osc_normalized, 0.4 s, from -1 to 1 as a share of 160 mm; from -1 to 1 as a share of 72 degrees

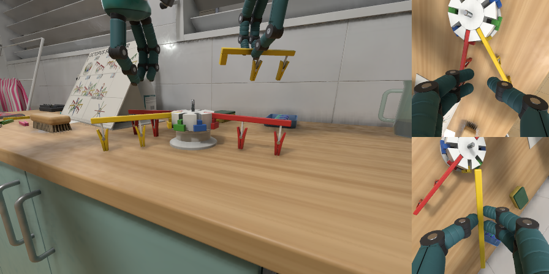R 573 -91 1075, 47 12 -88, 82 30 48, 3, tips 0 -10 145, 12 10 147, -12 10 147. L 562 123 1028, 24 -2 -97, -94 25 -24, 18, tips 0 18 145, 12 -17 146, -12 -17 147. Base. Head 0 14. Camera 194 0 1001, 97 0 -25, 0 -100 0

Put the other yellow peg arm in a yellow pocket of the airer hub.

[0.124, 0.245, -0.160, -0.065, 0.291, -0.004, 1.00, 0.000, 0.000, 0.000, 0.000, 0.000, 0.000, 0.000, 0.000, 0.000, 0.061, 0.069, 0.102, 0.092, -0.153, -0.323, 0.71, 0.000, 0.000, 0.000, 0.000, 0.000, 0.000, 0.000, 0.000, 0.000, 0.000, 0.000, 0.000, 0.000, 0.000]
